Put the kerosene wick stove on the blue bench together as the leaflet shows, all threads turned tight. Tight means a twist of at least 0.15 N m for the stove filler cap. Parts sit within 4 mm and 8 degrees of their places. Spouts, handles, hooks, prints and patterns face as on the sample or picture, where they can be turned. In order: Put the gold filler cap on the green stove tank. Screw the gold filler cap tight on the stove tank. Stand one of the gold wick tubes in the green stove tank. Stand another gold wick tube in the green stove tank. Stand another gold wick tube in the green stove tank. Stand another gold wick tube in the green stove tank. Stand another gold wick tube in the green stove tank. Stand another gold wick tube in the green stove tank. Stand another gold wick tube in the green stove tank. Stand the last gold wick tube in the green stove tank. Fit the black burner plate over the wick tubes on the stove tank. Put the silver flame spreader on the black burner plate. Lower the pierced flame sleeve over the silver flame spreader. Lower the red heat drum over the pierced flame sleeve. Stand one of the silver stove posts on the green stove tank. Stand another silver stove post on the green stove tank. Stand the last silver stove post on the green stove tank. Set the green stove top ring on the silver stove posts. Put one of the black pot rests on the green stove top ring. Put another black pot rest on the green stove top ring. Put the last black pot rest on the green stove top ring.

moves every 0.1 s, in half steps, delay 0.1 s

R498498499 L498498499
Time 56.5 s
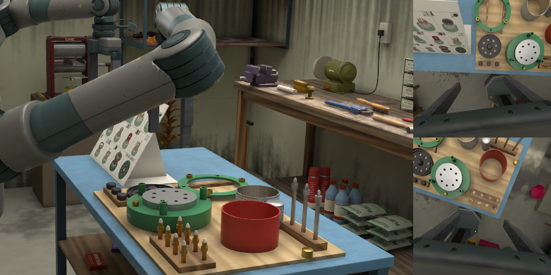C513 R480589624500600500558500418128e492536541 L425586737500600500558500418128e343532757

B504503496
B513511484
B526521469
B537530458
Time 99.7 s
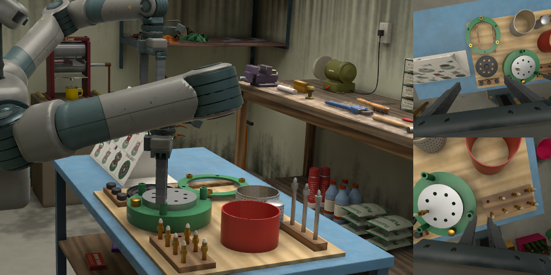C513 R475639648500600501501501400030e504555569 L459586749500600500541500409128e383532784

R499524458498494499500
R497512481
hold
hold
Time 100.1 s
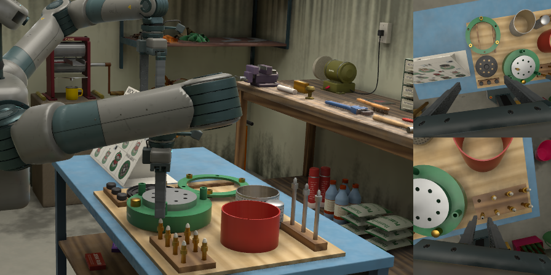C513 R475643642500600500504500400030e503556565 L459586749500600500541500409128e383532784

hold
hold
R501518498
R503536497
R503550497
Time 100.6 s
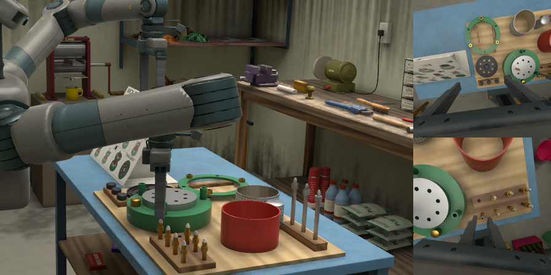C513 R475644642500600500503500400030e504558565 L459586749500600500541500409128e383532784

R501548498
R498534499
R498518499500500500479
hold
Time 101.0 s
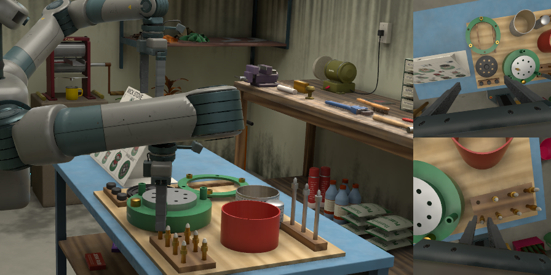C513 R476652642500600500503500400027e505563566 L459586749500600500541500409128e383532784

R499498498
hold
R499496498
hold
R498490499
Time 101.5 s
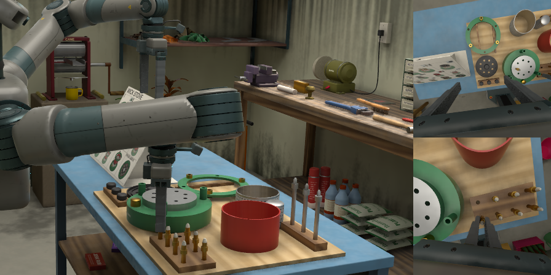C513 R476652642500600500503500400015e505563566 L459586749500600500541500409128e383532784

R498472499
R499450502e491464494
R501424513
R502408532
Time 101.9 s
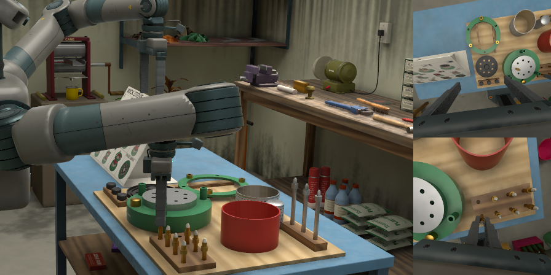C513 R476645643500600500503500400015e504558565 L459586749500600500541500409128e383532784

R505406559
R506416585
R511432604e497456596
R513446615
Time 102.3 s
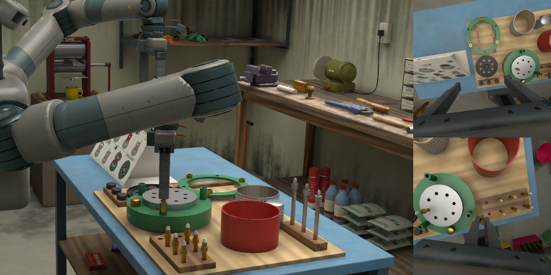C513 R477631655500600499503499400015e503549576 L459586749500600500541500409128e383532784

R513458621
R513468623
R512480625
R514494626e488502615
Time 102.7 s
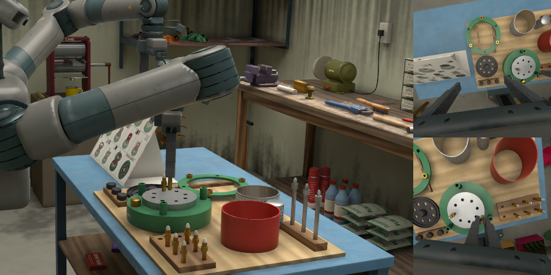C513 R480625676500600499503499400015e502546596 L459586749500600500541500409128e383532784

R513512621
R512530609
R509546577
R505552543
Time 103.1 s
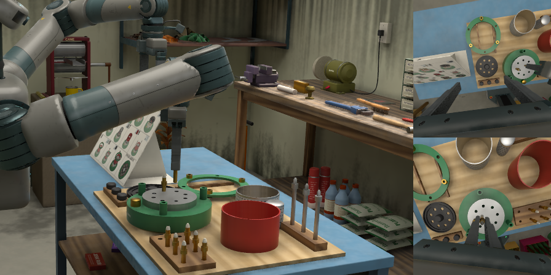C513 R482628696499600499503499400015e499549614 L459586749500600500541500409128e383532784

R502538515
hold
hold
R498500499
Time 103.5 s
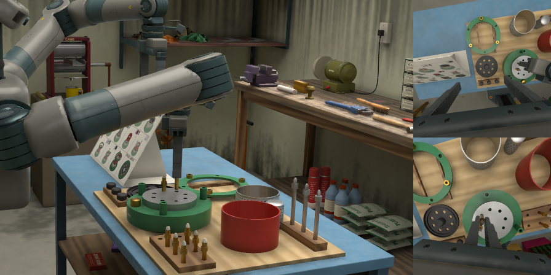C513 R482633698500600500503500400015e500552616 L459586749500600500541500409128e383532784

hold
hold
hold
R499498496
R501502496
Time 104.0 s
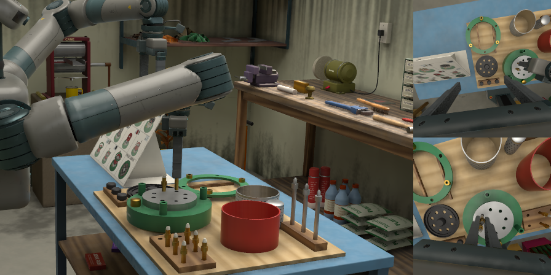C513 R482634698500600500503500400015e500552616 L459586749500600500541500409128e383532784

R501506496
R501510496
R501510498
R499510498
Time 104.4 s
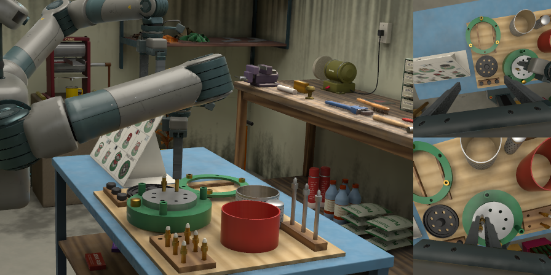C513 R483635698500600500503500400015e500553616 L459586749500600500541500409128e383532784

R499510498
R499510498
R499510498
R499510498
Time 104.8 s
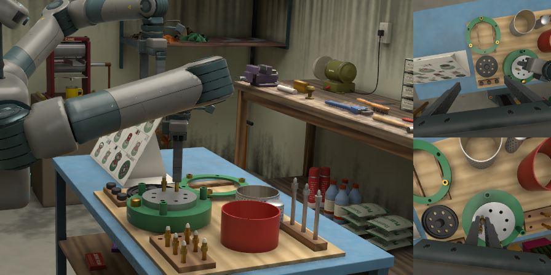C513 R483637698500600500503500400015e500554616 L459586749500600500541500409128e383532784

R499510496
R499510496502500501500
R501510498
R501508498
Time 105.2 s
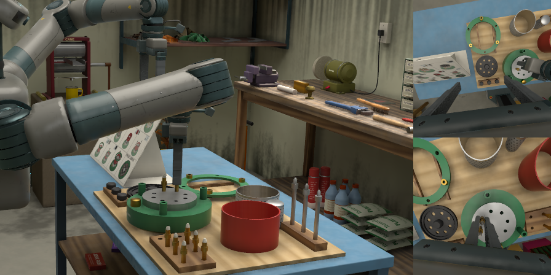C513 R483639698500600500503500400015e501556616 L459586749500600500541500409128e383532784

hold
hold
R499502498500500500510
R499500498500500500508
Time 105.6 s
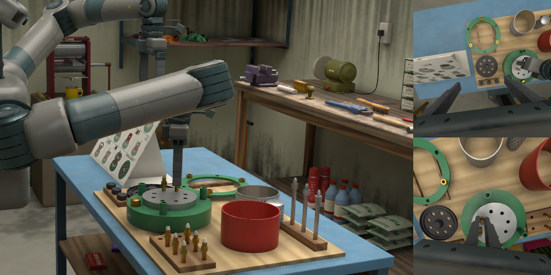C513 R483639698500600500503500400015e501556616 L459586749500600500541500409128e383532784

R499498498
R499490498
R499472498
R499450496
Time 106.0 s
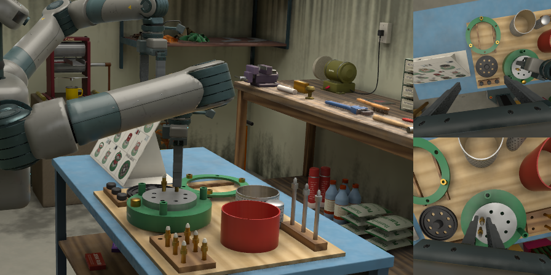C513 R483639698500600500503500400023e501556616 L459586749500600500541500409128e383532784

R501422490e489454487
R502404478500498500500e488444474
R506406454500492500500e494450451
R509426426500486500500
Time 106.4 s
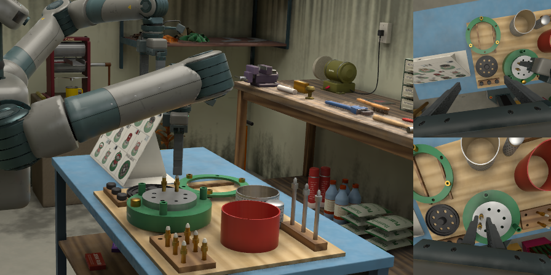C513 R483626696500600500504500400023e499547612 L459586749500600500541500409128e383532784

R514462400500482500500
R516492384500480500506
R518518379500480500500
R516532378498478499500e517528389
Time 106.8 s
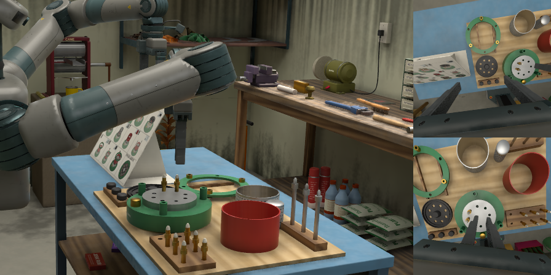C513 R486620680500600501514501401029e502547594 L459586749500600500541500409128e383532784

R515542382498478499500e513532390
R516550384498480499500e508536392
R516556386499480502500e505546389
R515560388499480502500
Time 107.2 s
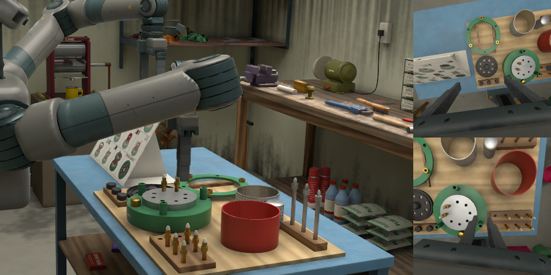C513 R489628660500600501527501404029e504552574 L459586749500600500541500409128e383532784

R514562392498480499500
R512560400498482499500
R510552416498486499500
R507540436500490500500
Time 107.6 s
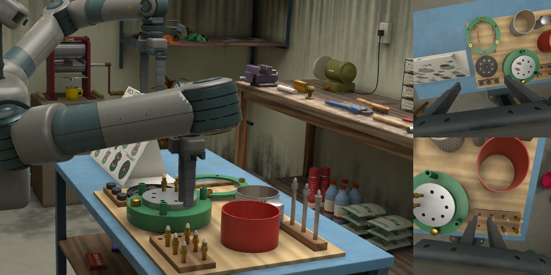C513 R491638642500600501537501407029e502561557 L459586749500600500541500409128e383532784

R504524462500494500500
hold
R499502496
hold
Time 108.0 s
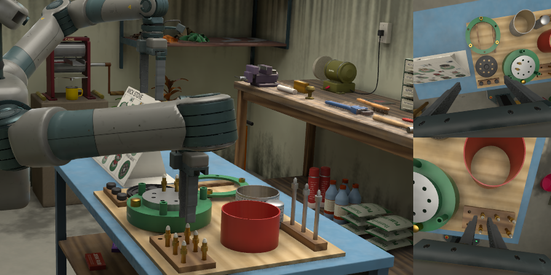C513 R492643636500600501541501409029e501564552 L459586749500600500541500409128e383532784

hold
hold
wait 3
R499498502
hold
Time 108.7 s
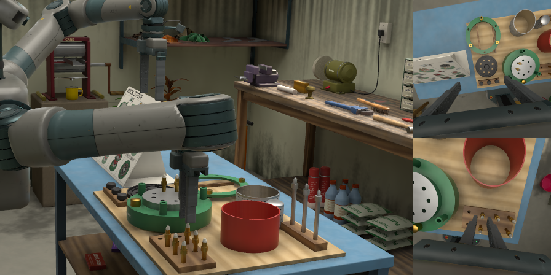C513 R492643636500600500541501409029e502564552 L459586749500600500541500409128e383532784

hold
hold
R499518498e502506507
R499538496498498499500e506518508
R499552496e508524510
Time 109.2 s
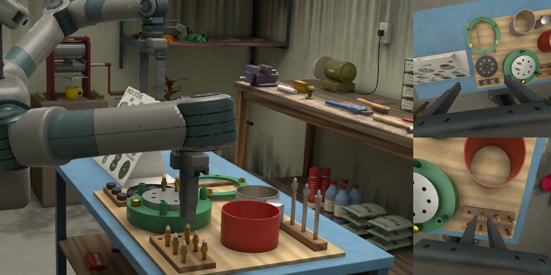C513 R492644636500600500541500409029e502565553 L459586749500600500541500409128e383532784

R499548498
R500534500
R498518499502500501479
hold
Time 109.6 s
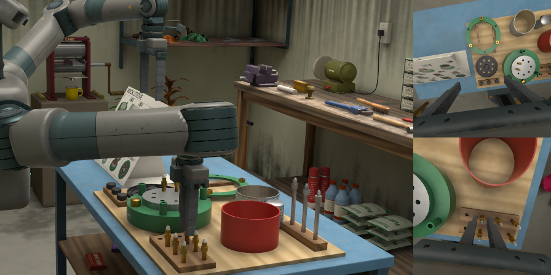C513 R493652636500600500542500409024e503568554 L459586749500600500541500409128e383532784

R499498498
hold
R498496499
R498494499
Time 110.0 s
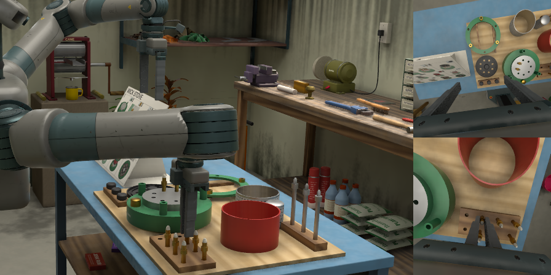C513 R493652636499600500542501409015e503568553 L459586749500600500541500409128e383532784

R498490499
R498474499
R498452501
R493422512
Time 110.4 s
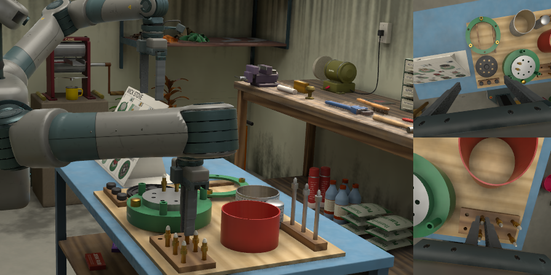C513 R492650636499600500541500409015e502567553 L459586749500600500541500409128e383532784

R484404529e497442528
R474400551
R464406571
R458420586498500499500
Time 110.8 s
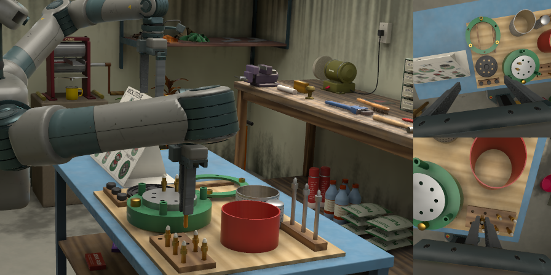C513 R490635641500600500541501409015e502557560 L459586749500600500541500409128e383532784

R454432595e504446609
R452444603e502452616
R449454606e498458617
R448466610e495468621
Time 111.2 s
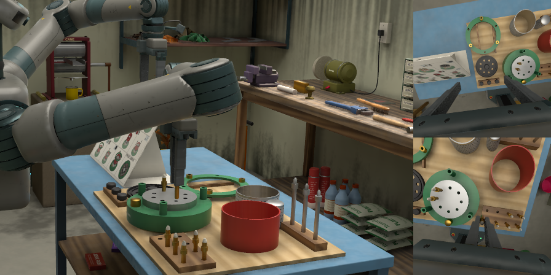C513 R483623658500600499541499409015e502547579 L459586749500600500541500409128e383532784

R445480612e492478622
R445496612e490490624
R448512608e488504621
R453538597e489518611
